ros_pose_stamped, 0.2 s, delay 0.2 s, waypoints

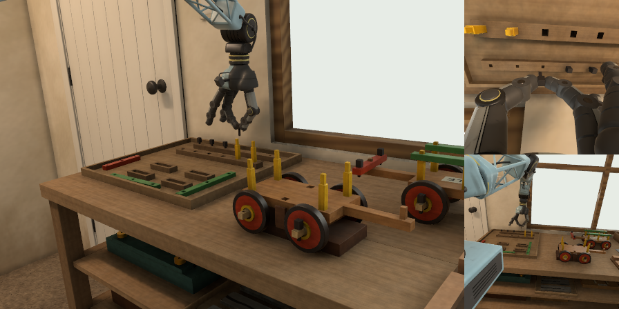R 942 103 933, -1 8 -100, -15 99 8, 6, tips 0 -16 175, 30 99 175, 0 13 177, -30 96 176. Camera 123 -890 1181, 60 76 -26, 77 -63 -6
pose: {position: {x: 0.9422, y: 0.1030, z: 0.9330}, orientation: {x: 0.076, y: -0.996, z: -0.039, w: 0.001}}
gripper: {position: 0.0056}
thumb: {thumb_x: 0.0000, thumb_y: -0.0162, thumb_z: 0.1748}
index: {index_x: 0.0303, index_y: 0.0987, index_z: 0.1750}
middle: {middle_x: 0.0000, middle_y: 0.0127, middle_z: 0.1770}
ring: {ring_x: -0.0303, ring_y: 0.0960, ring_z: 0.1759}

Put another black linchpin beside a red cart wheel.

pose: {position: {x: 0.9249, y: 0.0559, z: 0.9565}, orientation: {x: 0.072, y: -0.997, z: -0.041, w: 0.005}}
gripper: {position: 0.0005}
thumb: {thumb_x: 0.0000, thumb_y: 0.0010, thumb_z: 0.1671}
index: {index_x: 0.0303, index_y: 0.0967, index_z: 0.1750}
middle: {middle_x: 0.0000, middle_y: -0.0127, middle_z: 0.1646}
ring: {ring_x: -0.0303, ring_y: 0.0949, ring_z: 0.1766}
